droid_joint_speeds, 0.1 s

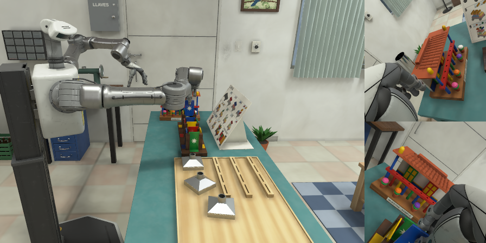R joints 82 32 -64 79 90 -53 -7, 747 63 192, 5 10 -99, 38 92 11, 0, tips 17 42 134, 26 57 136, 7 57 135, -11 46 60. L joints 92 96 -77 125 -103 74 -112, 511 333 265, 0 0 -100, -97 -26 0, 104, tips 9 10 133, 25 -112 135, 6 -113 135, -11 -113 131. Torso joints 691. Base. Camera 37 -1272 649, 42 84 -36, 90 -44 1

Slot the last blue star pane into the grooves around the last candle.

[-0.18, -0.06, -0.05, -0.02, -0.13, 0.13, -0.05, 1.00, 0.000, 0.000, 0.000, 0.000, 0.000, 0.000, 0.000, 0.000, 0.000, 0.000, 0.000, 0.000, 0.00, 0.00, 0.00, 0.00, 0.00, 0.00, 0.00, 0.00, 0.000, 0.000, 0.000, 0.000, 0.000, 0.000, 0.000, 0.000, 0.000, 0.000, 0.000, 0.000, 0.001, 0.000, 0.000, 0.00]
